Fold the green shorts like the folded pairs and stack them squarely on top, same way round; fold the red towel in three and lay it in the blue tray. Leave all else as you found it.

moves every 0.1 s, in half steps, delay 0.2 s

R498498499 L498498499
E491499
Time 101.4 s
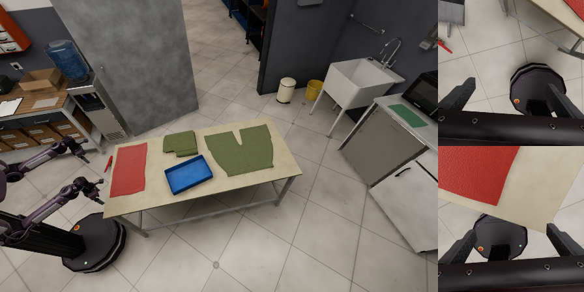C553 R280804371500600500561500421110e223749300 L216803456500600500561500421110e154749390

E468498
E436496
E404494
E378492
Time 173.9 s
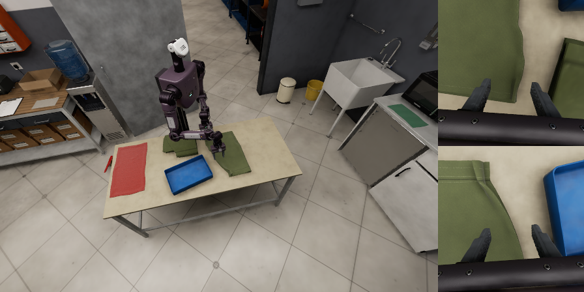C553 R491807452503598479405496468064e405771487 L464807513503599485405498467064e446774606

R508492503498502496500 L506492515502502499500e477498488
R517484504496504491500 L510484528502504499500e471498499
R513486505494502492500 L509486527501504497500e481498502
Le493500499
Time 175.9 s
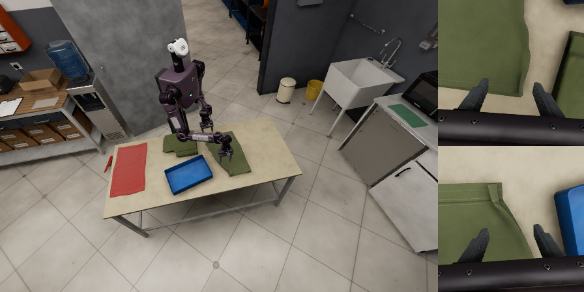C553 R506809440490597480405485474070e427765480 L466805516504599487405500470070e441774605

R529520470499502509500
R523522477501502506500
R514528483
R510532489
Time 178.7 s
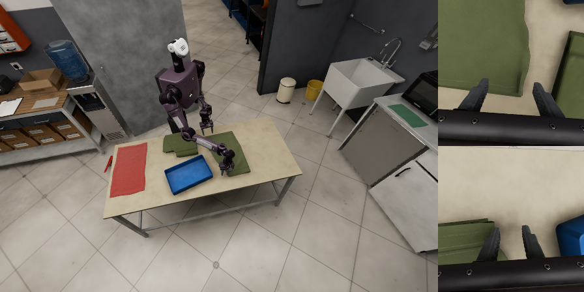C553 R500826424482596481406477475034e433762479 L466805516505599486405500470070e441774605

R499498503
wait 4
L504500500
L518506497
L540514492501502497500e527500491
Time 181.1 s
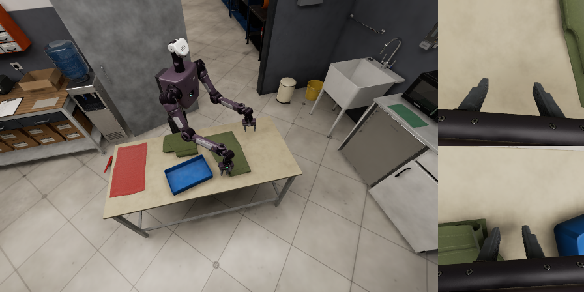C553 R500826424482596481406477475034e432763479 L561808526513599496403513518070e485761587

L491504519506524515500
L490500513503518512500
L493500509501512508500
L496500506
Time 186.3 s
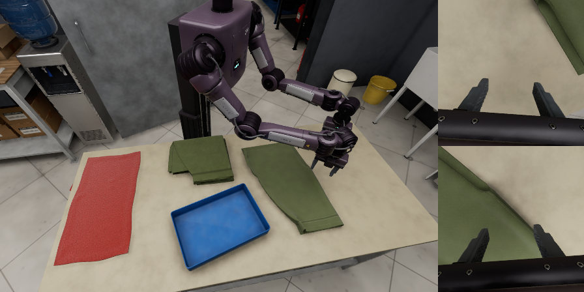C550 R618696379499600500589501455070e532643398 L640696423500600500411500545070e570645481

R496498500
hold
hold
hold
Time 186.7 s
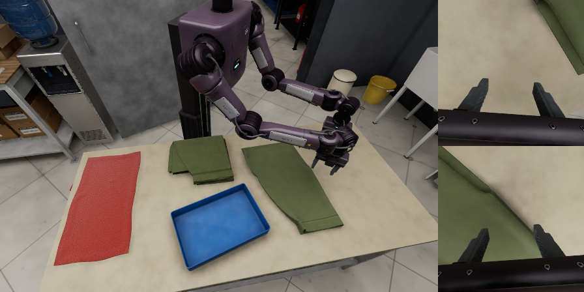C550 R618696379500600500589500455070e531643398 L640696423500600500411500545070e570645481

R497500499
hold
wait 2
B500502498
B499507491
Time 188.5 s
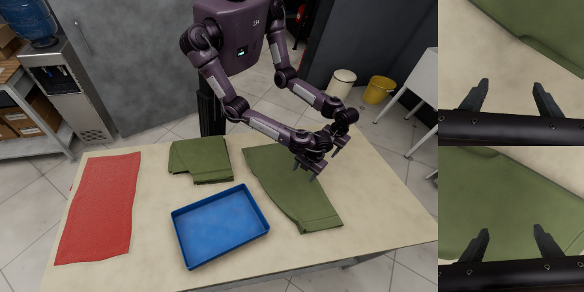C550 R591696373500600500563500422070e520643428 L629696404500600500437500578070e591645487

B495553425
B495551428
B495548433
B495544439
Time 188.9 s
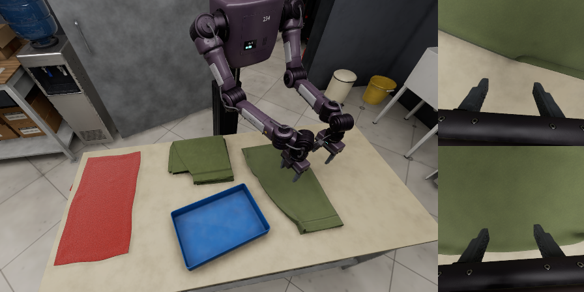C550 R576696375500600500542500409070e519643445 L620696396500600500457500591070e603645485

B495539445
B496533453
R497498503 B497527462
B497520471
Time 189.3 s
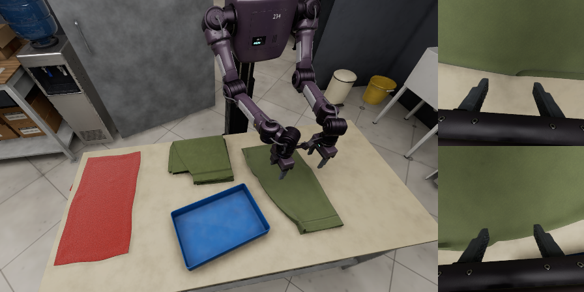C550 R565696380500600500525500403070e522643458 L612696392500600500475500597070e611645483

B498513481
B499506491
hold
hold
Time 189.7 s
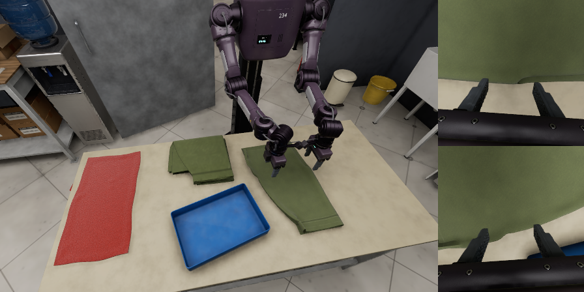C550 R561696382500600500517500402070e523643462 L608696390500600500483500598070e614645481

hold
hold
hold
R499506504 L499506504
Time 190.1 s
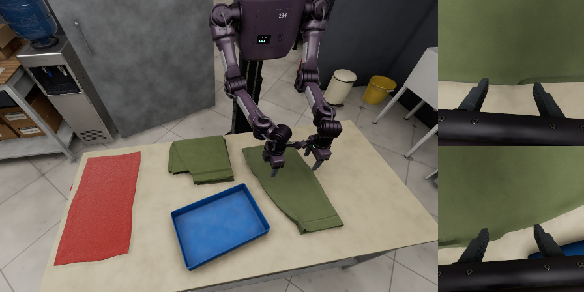C550 R560696382500600500517500401070e523643462 L608696390500600500483500598070e613645481

R497514504 L499514504
R497522504 L497522504
R497524504 L497524504
R497528504 L497528504
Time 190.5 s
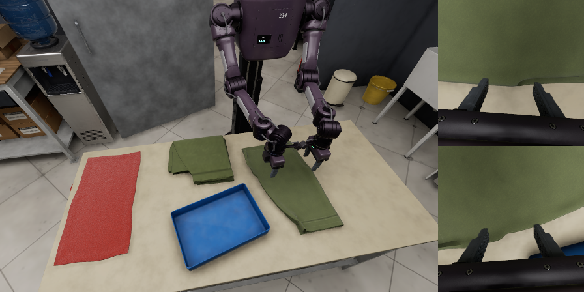C550 R560698382500600500517500402070e523643462 L608698391500600500483500598070e613646482

R499530504 L497530504
R499532504 L497532506
R499532504 L499532506
R497532506 L499532506
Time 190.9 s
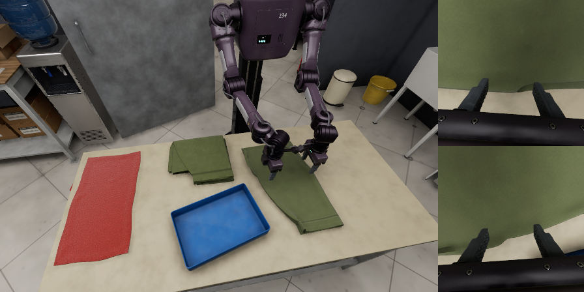C550 R560705382500600500517500401070e521643462 L607705391500600500483500598070e614646482

R497530506498498500500 L497530504
R497528504 L497528504500498500500
R499524504 L497524504
R499520504 L497522504
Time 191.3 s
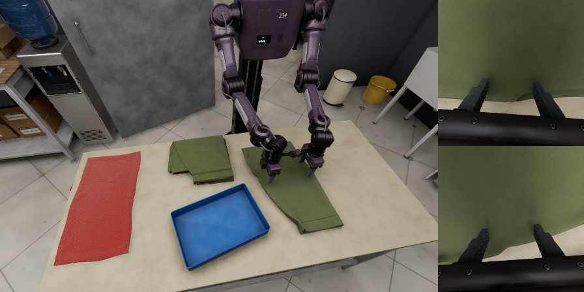C550 R559713383500600500518500402070e519643461 L607713391500600500482500598070e614645481

R499516504 L499516504
R499508504 L499508504
hold
hold
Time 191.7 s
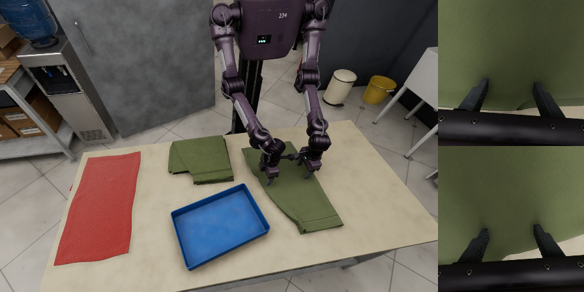C550 R559717383500600500518500402070e519642460 L607717391500600500482500598070e614645481

hold
R499502504500500500493 L499502504500500500493
hold
L499504504
L499504504500500500504
hold
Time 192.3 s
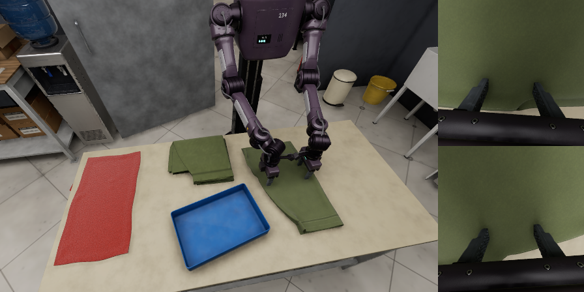C550 R559717383500600499518499402070e519642460 L607717391500600500482500598070e614645481

hold
R500502502500500500494 L501504504500500500495
hold
L499504504500500500494
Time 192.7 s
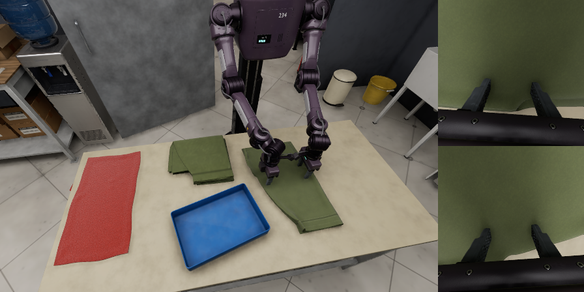C550 R559717383500600499518499402058e519642460 L606717391500600500482501598064e614645481

R499502504
hold
hold
R499502504500500500495 L501504504500500500494
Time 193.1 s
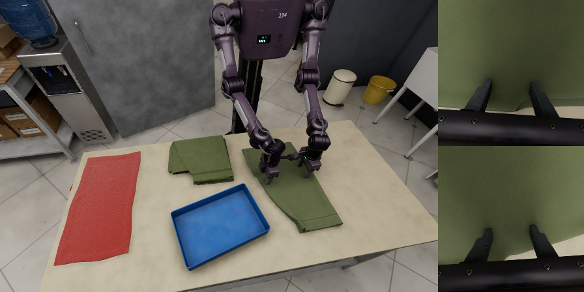C550 R559717383500600499518499402057e519642460 L606717391500600499482501598058e614645481

hold
hold
hold
hold
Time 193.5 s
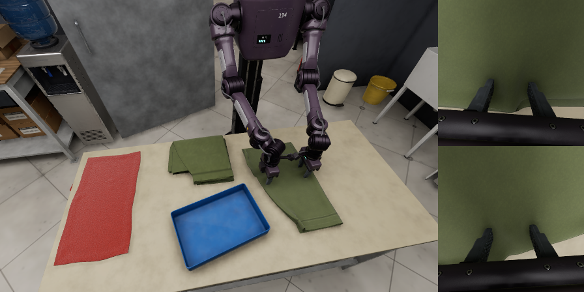C550 R559717383500600499518499402053e519642460 L606717391500600499482501598052e614645481

hold
R499502504500500500494 L501504504502500500494
hold
L501504504500500500500
hold
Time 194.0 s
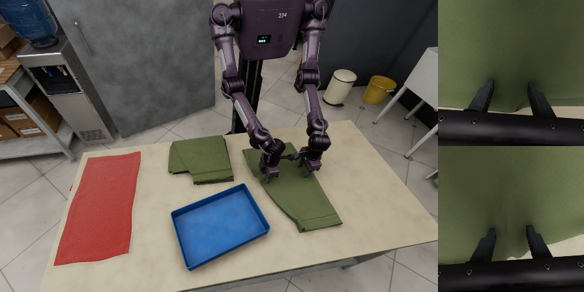C550 R559717383500600499518499402047e519642460 L606717391500600500482500598050e613645480

hold
hold
R499502504500500500494 L501504504500500500494
hold
hold
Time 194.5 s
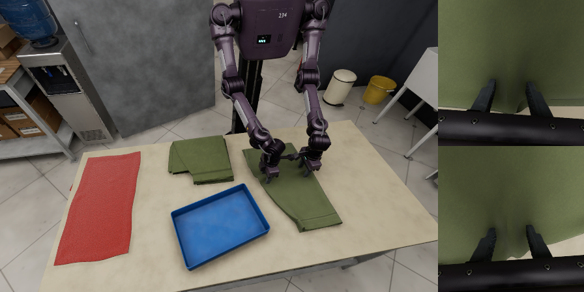C550 R559717383500600499518499402047e519642460 L606717391500600500482500598041e614645481

hold
hold
hold
R499502504502500500494 L501504504500500500495
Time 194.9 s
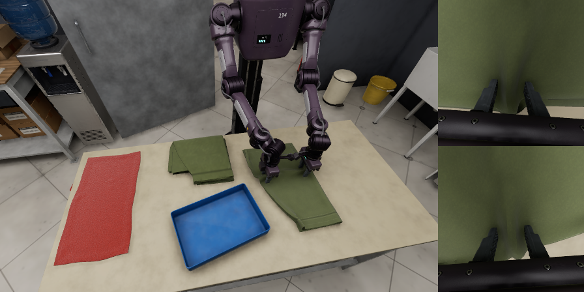C550 R559717383500600499518499402041e519642460 L606717391500600499482500598041e613645481

hold
R499502504500500500500 L501504504500500500495
hold
hold
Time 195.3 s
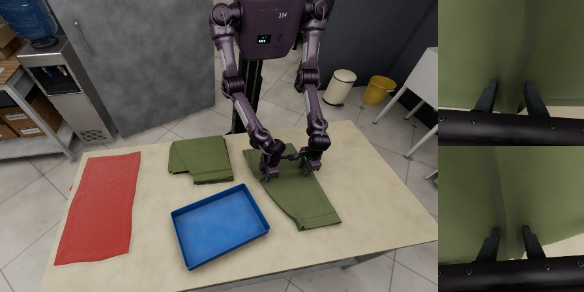C550 R559717383500600500518500402036e520642460 L606717391500600499482501598041e614645481

hold
R499502504500500500495 L501504504502500500493
hold
R499502504500500500495
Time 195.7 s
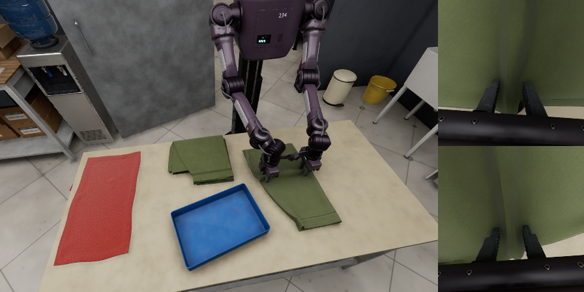C550 R559717383500600500518500402035e519642460 L606717391500600499482501598030e613645481

hold
hold
hold
R499502504500500500493 L501504504500500500495
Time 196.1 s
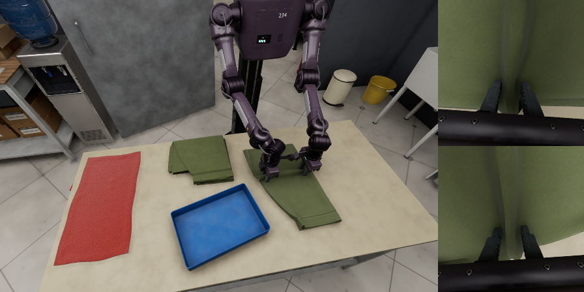C550 R559717383500600499518499402031e519642460 L606717391500600500482500598030e613645480

hold
hold
hold
hold
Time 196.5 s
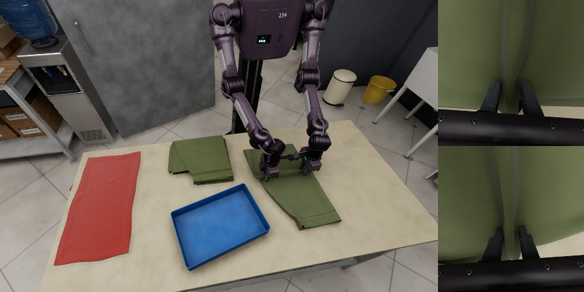C550 R559717382500600499518499402024e519642460 L606717391500600500482500598030e613645480

hold
R499502506502500500495 L501504506500500500494
hold
hold
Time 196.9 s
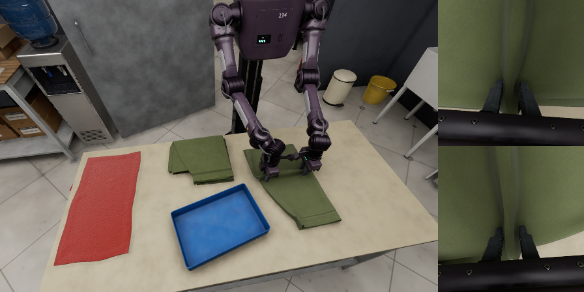C550 R559717382500600499518499402024e519642460 L606717391500600500482500598025e613645480

hold
hold
hold
R499504506500500500493 L501504504500500498494
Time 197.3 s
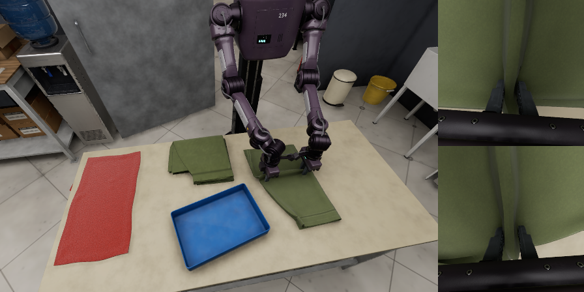C550 R559717383500600500518500402020e519642460 L606717391500600499482500598020e613645481

hold
L501504504502500500494
hold
L501504504500500500500
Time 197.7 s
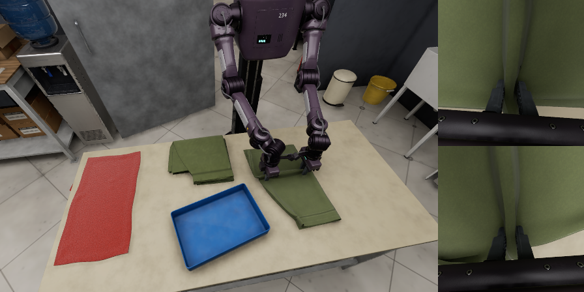C550 R559717383500600499518499402014e519642460 L606717391500600499482501598020e614645481

hold
R499502506502500500493 L501504506500500500493
R499502506502500500493 L501504506500500500493
R499504506500500500493 L501504504500500500493
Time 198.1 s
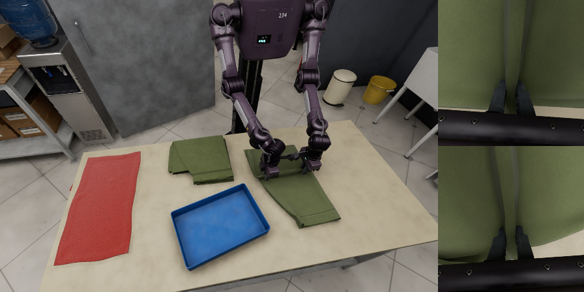C550 R559717383500600499518499402014e519642460 L606717391500600499482501598015e614645481

R499504506500500500494
R499504506502500500494 L501504506502500500495
R499504506502500500494 L501504506502500500495
hold
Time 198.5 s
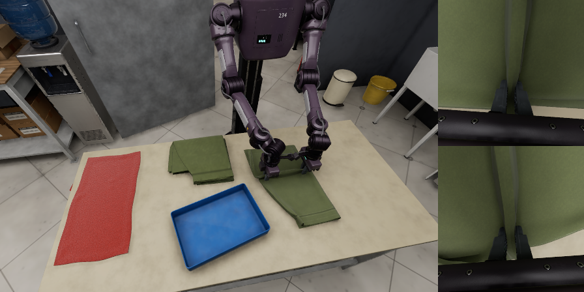C550 R559717383500600499518499402012e519642460 L606717391500600499482501598010e614645481

hold
hold
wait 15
R499494506500500500500 L501494506500500500500
R499484504498500500500 L501484506498500500500
